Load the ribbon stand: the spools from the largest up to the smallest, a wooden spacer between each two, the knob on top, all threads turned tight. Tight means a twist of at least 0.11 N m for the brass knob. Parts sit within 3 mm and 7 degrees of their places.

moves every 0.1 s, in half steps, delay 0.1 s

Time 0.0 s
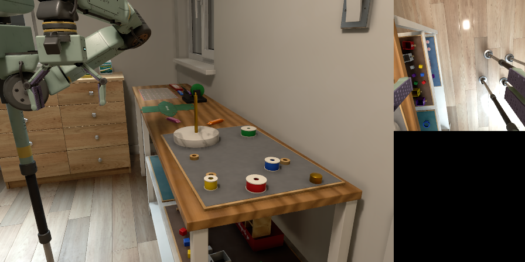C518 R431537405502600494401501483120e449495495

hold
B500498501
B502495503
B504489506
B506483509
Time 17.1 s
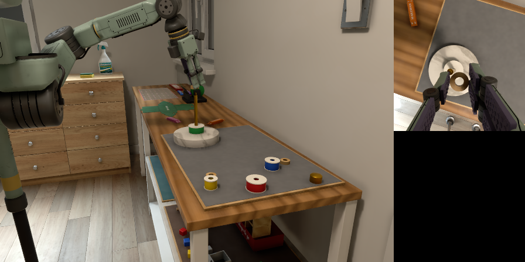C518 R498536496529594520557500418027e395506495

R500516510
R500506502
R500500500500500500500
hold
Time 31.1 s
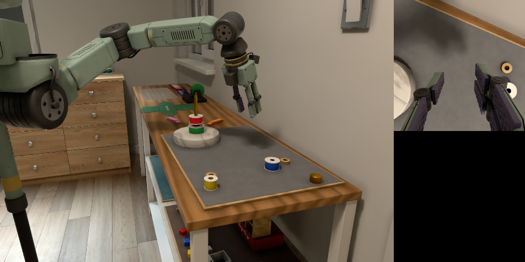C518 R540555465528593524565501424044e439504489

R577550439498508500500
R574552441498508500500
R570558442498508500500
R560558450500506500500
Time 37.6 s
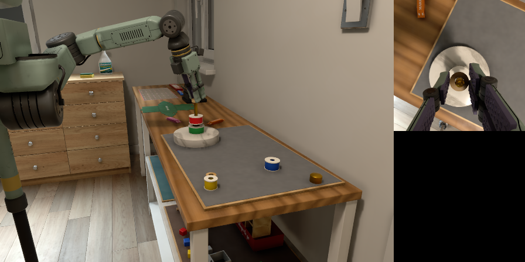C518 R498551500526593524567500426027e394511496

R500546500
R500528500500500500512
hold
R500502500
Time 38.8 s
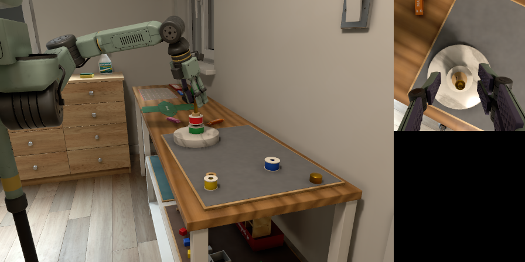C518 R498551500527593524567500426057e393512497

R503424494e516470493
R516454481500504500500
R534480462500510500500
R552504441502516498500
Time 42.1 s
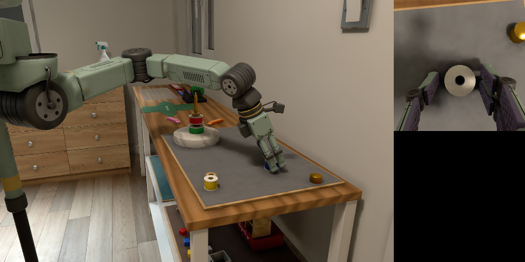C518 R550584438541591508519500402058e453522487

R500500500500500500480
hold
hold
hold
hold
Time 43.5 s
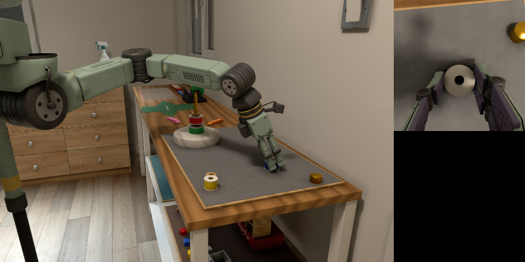C518 R550583438541591508519500402041e453522487

R469440537500488498500e460476517
R455432555502482500500
R445428565500478500500
R442428570500478500500
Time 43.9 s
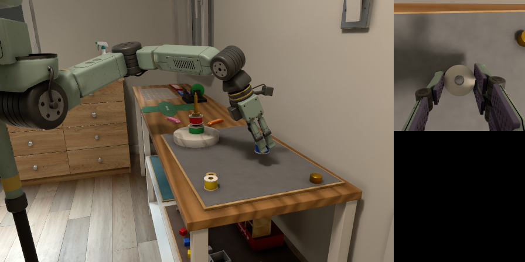C518 R543571446541590512528500404041e446517490

R439430574500476500500
R439434572500476502500
R437434573500476502500
R439436572500476502500
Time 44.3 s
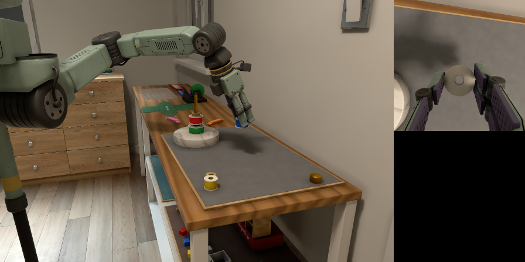C518 R530557461539590518544500410041e430510494

R439438574502476500500
R437436575502474500500
R434436577500474500500
R434440577500474502500
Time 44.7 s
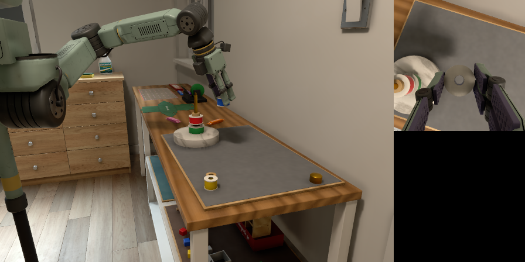C518 R517544476535590525559500419041e415504495

R434446577500474502500
R434454577500474500500
R437474573500476500500
R447496563500480500500
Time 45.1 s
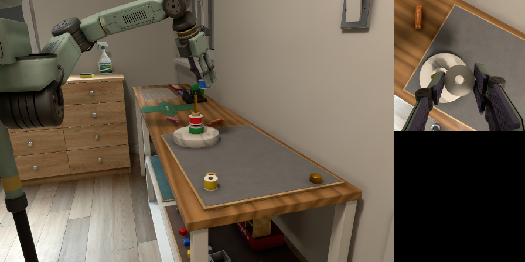C518 R504533492530590531572499431041e402500493

R466520540502486502500
R484530519
R495524505
hold
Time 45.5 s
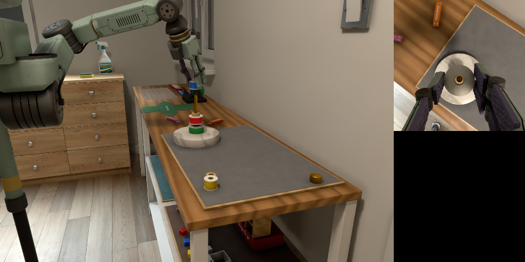C518 R497537499527590533578500437041e394502493

hold
hold
R502512498
R504522499
R504530499
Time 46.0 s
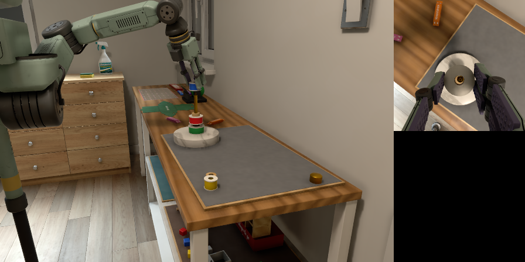C518 R497538499527590533578500437041e394502493

R502532498
R500546500
R498562500e496534511
R500562500
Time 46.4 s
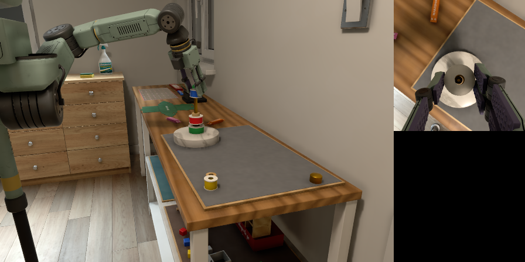C518 R498546499527590534578501437041e394505494

R500556500
R500540500
R500524500500500500513
hold
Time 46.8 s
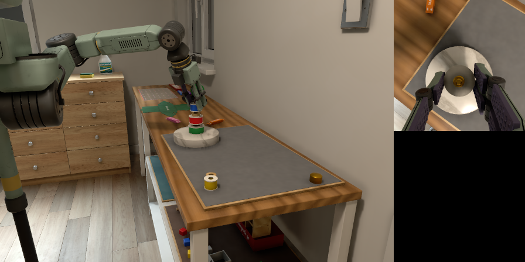C518 R498557499527590533578501437041e393511496

hold
hold
R500500500
hold
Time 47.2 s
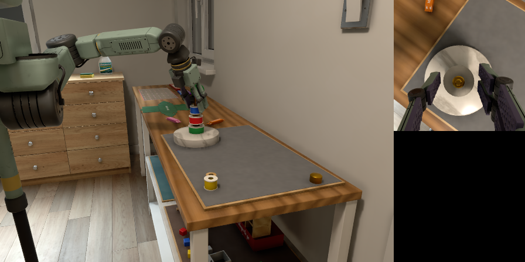C518 R498558499527590533578501437054e393511496

hold
R500478500
R500452500498500500490
R500422500
R500410498500498500500
R502420492
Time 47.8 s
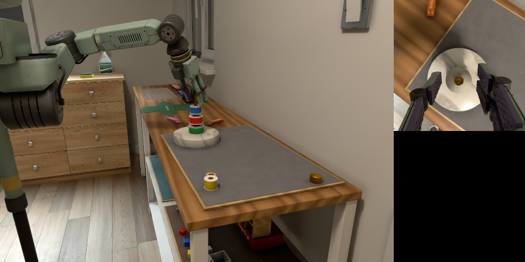C518 R498549499527591533578500437047e394508495

R503448482500498500500
R506482458498494500500
R509510430498488502500e533486498
R512532407497484504500e555508509
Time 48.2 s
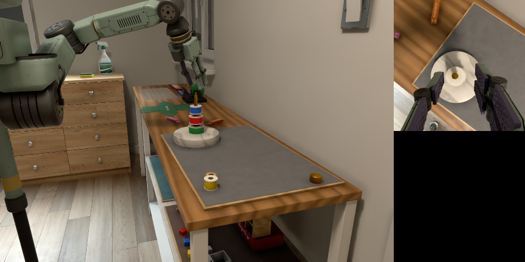C518 R498538495526591533579499439044e396501493

R513542399497484504500e568512509
R514550397496482501500e567502503
R514550397496482501500e573490493
R513552401495484503500
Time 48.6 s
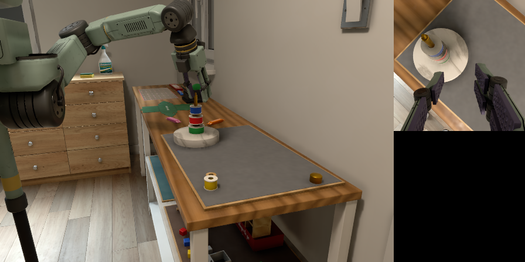C518 R501545475521592534586500449044e408502494

R513554399495484503500
R513554399494484501500
R513554399494484501500
R513556403496484501500
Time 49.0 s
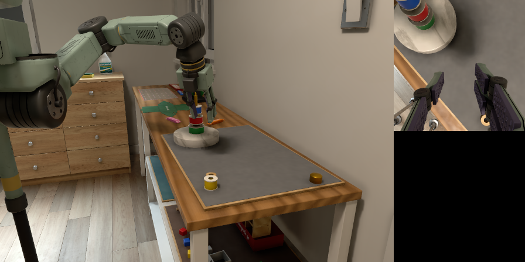C518 R504556454516593534591500459044e425499491

R514558403496484501500
R514556407496484501500
R511556412496486501500
R508548434496490501500
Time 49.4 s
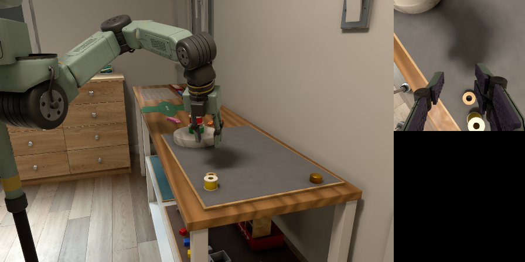C518 R506568435511594533595500470044e444499484

R506536460496494501500
R501520484
hold
R500500500
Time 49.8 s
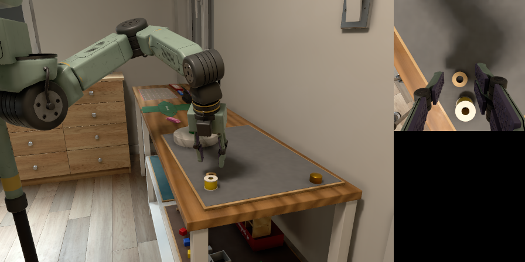C518 R508576425508594532597500475044e454502480

hold
hold
hold
R500516500
R500530500e510520502
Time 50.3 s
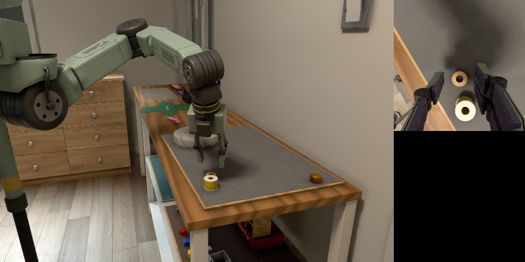C518 R508576425508595531597500475044e454502480

R500540498
R500536498
R500528500
R500516500
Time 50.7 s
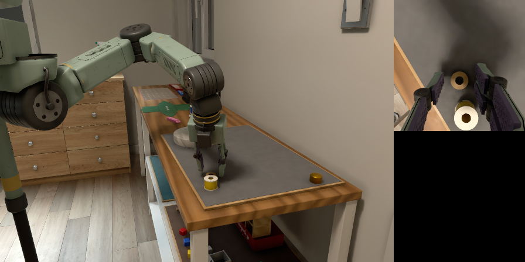C518 R508583425508595532597500475044e456506480

R500508500
hold
hold
R500500500500500500481
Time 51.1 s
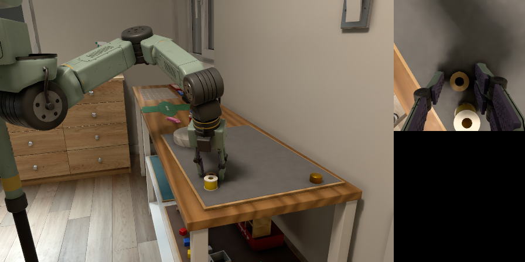C518 R508585425508595532597500475044e457507480

hold
hold
hold
hold
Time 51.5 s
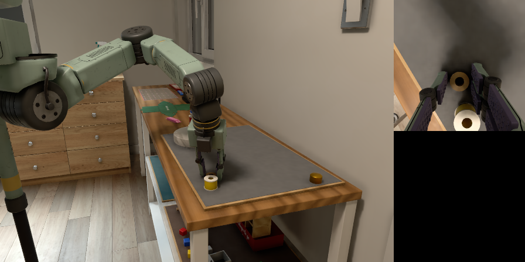C518 R508585425508595532597500475030e457507480

hold
hold
R500500500500500500497
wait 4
R500478502
R499454506
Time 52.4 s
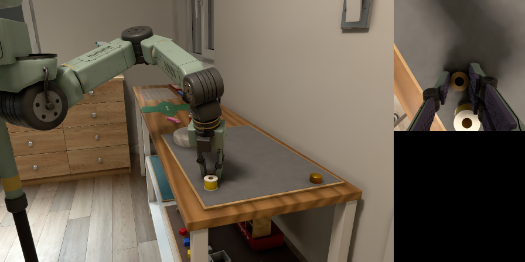C518 R508585425508595532597500475027e457507480

R499426518500502500500
R496412534500504500500
R494408554500508500500
R491414568500510500500
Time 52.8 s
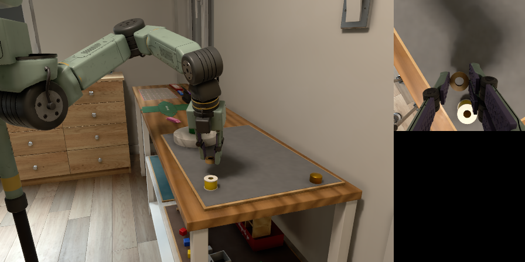C518 R507572428509595531596500473027e450501482

R489426579502512500500e421492532
R489432590502514500500
R488442593500514500500
R487448597500514500500
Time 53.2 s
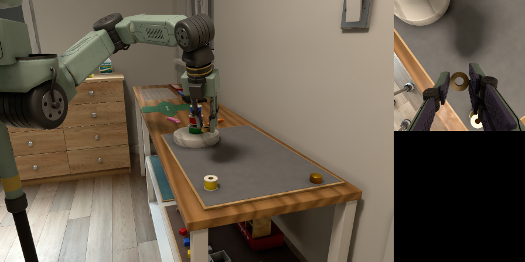C518 R505556443512594531594500465027e434498488

R487454601502514500500
R488456604502516500500
R489460602502516500500
R486462603500516500500
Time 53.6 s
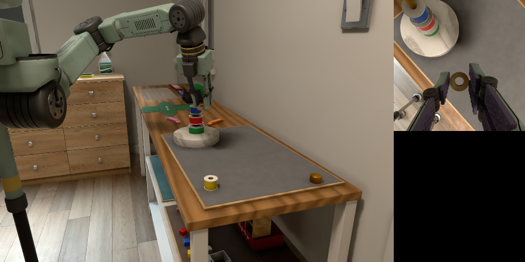C518 R503546464515595529590500456027e417500493

R486464605502516500500
R486468603502516500500
R487478599502516500500
R488488593500514500500
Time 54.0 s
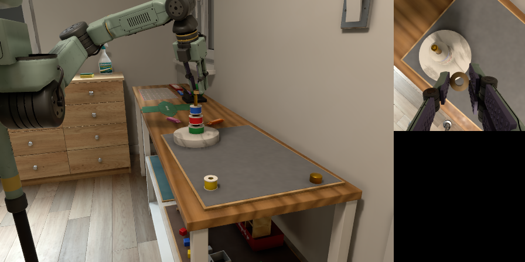C518 R500538485518595527584500446027e406504495

R491504568500510500500e480526508
R494516540502506500500
R499516514
hold
